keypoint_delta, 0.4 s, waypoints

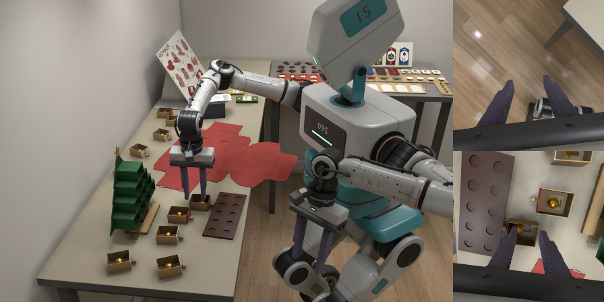R -121 801 1100, 0 100 0, -99 0 14, 41. L 177 766 776, -12 98 -12, -70 0 71, 57. Base. Camera 1649, -1 50 86, 100 3 0

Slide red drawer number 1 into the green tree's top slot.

R500513501500500498500500498 L500500500500500500500500500 B500500500
